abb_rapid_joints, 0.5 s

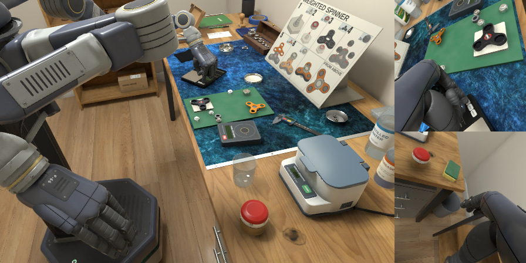R joints 11 100 89 124 -65 -100 -112, 267 -470 187, 0 0 -100, 94 -34 0, 96, tips 15 -12 123, 21 106 124, 4 106 125, -13 107 122, -28 104 102. L joints 62 53 -75 84 76 -70 -42, 512 241 33, -1 0 -100, -59 81 0, 0, tips 21 -44 80, 18 -46 124, 6 -43 75, -10 -40 66, -22 -39 60. Torso joints 503. Base. Camera 429 -732 594, 3 76 -65, 100 -9 -5
T_ROB_R: MoveAbsJ [10.6,100.1,89.4,123.7,-64.9,-100.0,-112.3], vmax, fine, tool0;
T_ROB_R: g_MoveTo 96.0;
T_ROB_R: Set_thumb [15.0,-12.0,123.1];
T_ROB_R: Set_index [21.1,105.7,124.2];
T_ROB_R: Set_middle [4.0,106.3,125.3];
T_ROB_R: Set_ring [-12.5,106.7,121.6];
T_ROB_R: Set_little [-28.2,104.4,102.2];
T_ROB_L: MoveAbsJ [62.3,53.0,-75.4,84.1,75.6,-69.6,-42.3], vmax, fine, tool0;
T_ROB_L: g_MoveTo 0.0;
T_ROB_L: Set_thumb [21.0,-44.0,80.2];
T_ROB_L: Set_index [17.7,-46.3,124.1];
T_ROB_L: Set_middle [5.8,-43.2,74.6];
T_ROB_L: Set_ring [-9.9,-39.8,66.0];
T_ROB_L: Set_little [-22.4,-38.7,59.7];
Set_torso [502.5];
Set_base [0.0,0.0,0.0];

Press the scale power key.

T_ROB_R: MoveAbsJ [10.5,100.1,89.3,123.7,-64.9,-100.0,-112.2], vmax, fine, tool0;
T_ROB_L: MoveAbsJ [62.4,52.3,-75.7,83.4,75.3,-69.1,-43.1], vmax, fine, tool0;
T_ROB_L: Set_thumb [21.6,-44.7,80.4];
T_ROB_L: Set_index [17.4,-47.2,124.6];
T_ROB_L: Set_middle [5.8,-43.2,74.5];
T_ROB_L: Set_ring [-9.9,-39.7,66.7];
T_ROB_L: Set_little [-22.4,-38.7,59.5];
Set_base [-0.1,0.2,0.0];
